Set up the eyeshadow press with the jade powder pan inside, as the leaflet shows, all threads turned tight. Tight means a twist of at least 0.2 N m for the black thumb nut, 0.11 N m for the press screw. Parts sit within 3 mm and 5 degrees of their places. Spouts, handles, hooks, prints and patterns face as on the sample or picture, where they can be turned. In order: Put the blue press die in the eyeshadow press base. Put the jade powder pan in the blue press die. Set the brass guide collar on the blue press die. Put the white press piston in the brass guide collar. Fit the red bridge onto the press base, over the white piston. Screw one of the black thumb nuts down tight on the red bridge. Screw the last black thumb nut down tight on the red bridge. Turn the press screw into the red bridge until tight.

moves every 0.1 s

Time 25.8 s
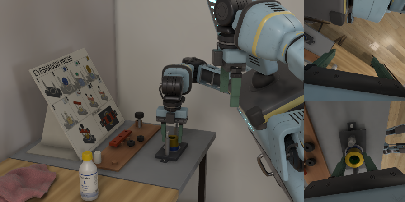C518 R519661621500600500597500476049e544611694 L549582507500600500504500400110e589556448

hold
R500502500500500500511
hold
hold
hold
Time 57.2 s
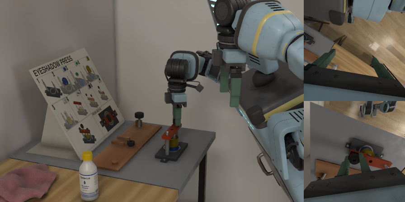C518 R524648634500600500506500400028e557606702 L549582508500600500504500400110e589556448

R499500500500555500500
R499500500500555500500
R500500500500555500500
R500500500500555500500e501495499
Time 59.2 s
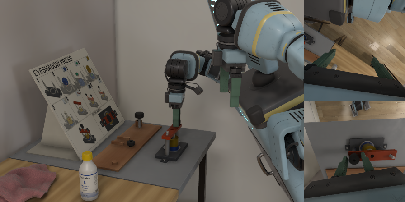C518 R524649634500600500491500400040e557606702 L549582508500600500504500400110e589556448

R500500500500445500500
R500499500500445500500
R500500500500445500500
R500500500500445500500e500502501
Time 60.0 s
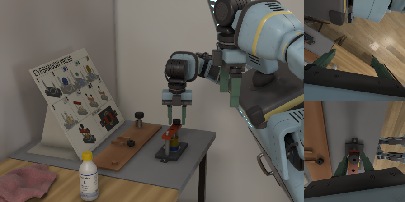C518 R524649634500600500600500500040e557608702 L549583507500600500504500400110e589556448

R500500500500445500500
R500500500500446500500e499501499
R500500500500445500500
R500500500499445500500
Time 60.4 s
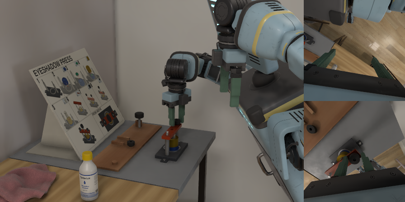C518 R524648634500600500567500574040e556608702 L549582508500600500504500400110e589556448

R500500500500445500500
R500500500500445500500e499500501
R500500500500445500500
R500500500500445500500
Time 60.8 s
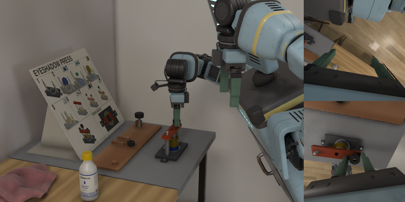C518 R524648634500600500490500600040e556609702 L549582508500600500504500400110e589556447

R500501500500445500500
R500500500499446500500e501501501
R500500500500449500500
R500500500500468500500
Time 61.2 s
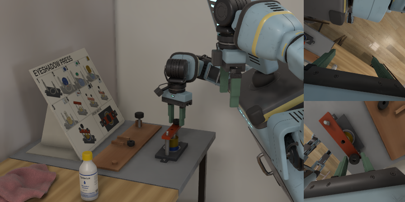C518 R524649634500600500421500562040e556611702 L549583507500600500504500400110e589556448

hold
R500500500500499500500
R500500500500500500482
hold
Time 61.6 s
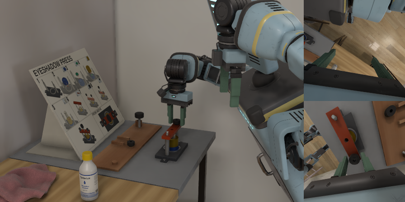C518 R524649634500600500415500553036e556611702 L549582508500600500504500400110e589556448

hold
hold
hold
hold
R500500500500523500490
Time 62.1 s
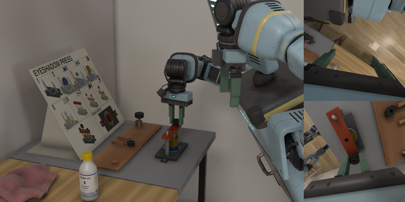C518 R524649634500600500418500557028e556611702 L549582508500600500504500400110e589556448

R500500500500546500500
R500500500500554500500e502495502
R500500500500555500500
R500500500500555500500
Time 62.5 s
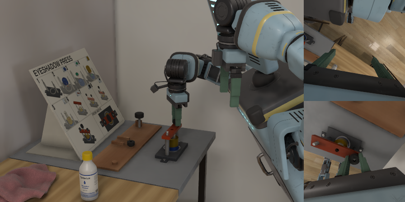C518 R524649634500600500486500599027e556610702 L549582508500600500504500400110e589556448

R500500500500555500500
R500500500500555500500e500497500
R500500500500555500500
R500500499500555500500
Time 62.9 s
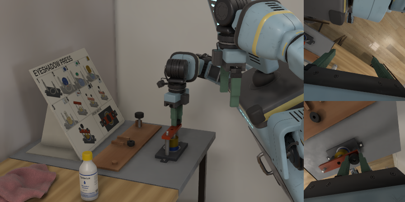C518 R524649634500600500563500577027e557609702 L549582508500600500504500400110e589556447

R500500499500555499500e500496500 Le500501500
R500500499500555499500
R500500499500555499500
R500500499500554499500
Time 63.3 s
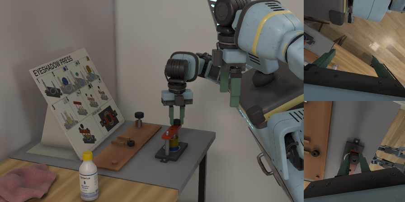C518 R524649634500600500600500505027e557608702 L549582508500600500504500400110e589556448

R500500499500554499500e500496499
R500500499500555499500
R500500499500555499500
R500500499500555499500e500496499
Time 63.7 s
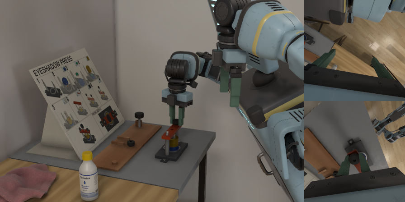C518 R524649634500600500571500430027e557607702 L549582508500600500504500400110e589556447

R500500499500555499500
R499500499500555499500
R499500499500555499500
R499500499500555500500e500495499
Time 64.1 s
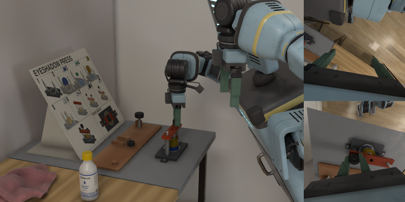C518 R524649634500600500496500400027e557606702 L549582508500600500504500400110e589556448

R499500500500555500500
R499500500500555500500
R499500500500555500500
R499500500500555500500e501496500
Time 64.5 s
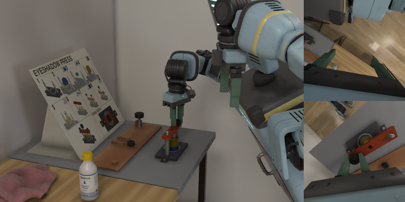C518 R524649634500600500423500436027e557605702 L549582507500600500504500400110e589556447

R499500500500555500500
R500500500500555500500
R500500500500551500512
R500500500500532500500
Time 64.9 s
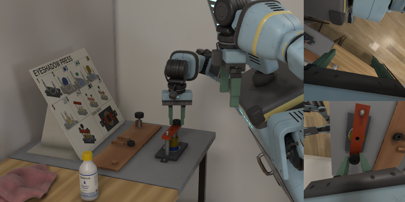C518 R524649634500600500400500507038e558604702 L549582507500600500504500400110e589556448

hold
hold
R500500500500496500500e501497500
R500500500500477500500e501497500
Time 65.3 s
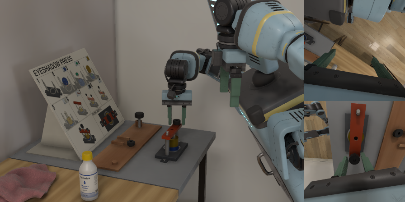C518 R524649634500600500400500504039e558603702 L549582508500600500504500400110e589556447

R500500500500456500500
R500500500500447500500
R500500500500445500500
R500500500500445500500e499501499
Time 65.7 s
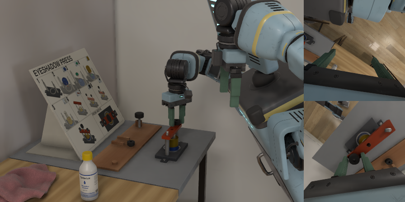C518 R524649634500600500427500432039e558605702 L549582508500600500504500400110e589556448

R500500500500445500500
R500500500500445500500
R500500501500445499500
R500500500500445499500e499501500
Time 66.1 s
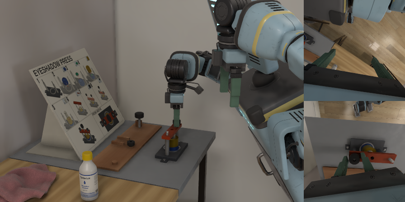C518 R524649634500600500502500400039e557606702 L549582508500600500504500400110e589556448

R500500500500449500500
R500500500500468500500
R500500500500489500500
hold
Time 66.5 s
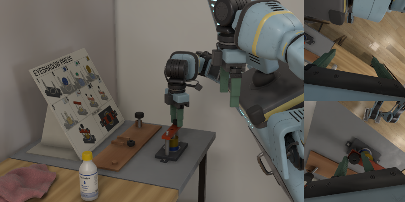C518 R524649634500600500540500408039e557606702 L549582508500600500504500400110e589556447

R500500500500500500483
hold
hold
hold
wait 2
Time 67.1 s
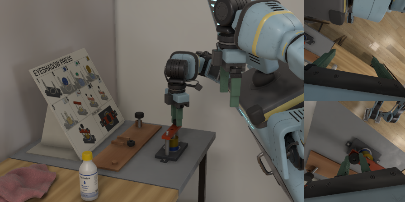C518 R524649634500600500540500408028e557606702 L549582508500600500504500400110e589556447

R500500500500519500490
R500500500500538500500e502497501
R500500500500544500500
R500500500500543500500
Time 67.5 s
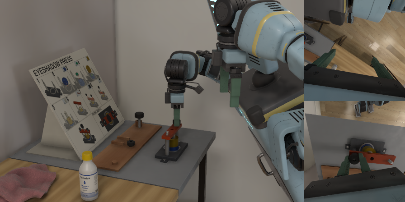C518 R524649634500600500488500401028e557606702 L549582507500600500504500400110e589556448

R500500500500544500500
R500500500500545500500e501495499
R500500500500546500500
R500500500500546500500
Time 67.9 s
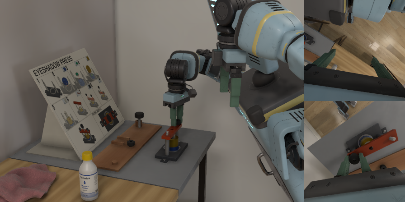C518 R524649634500600500430500428029e558604702 L549582508500600500504500400110e589556448

R500500500500538500500
R500500500500527500500
R499500500500517500500
hold
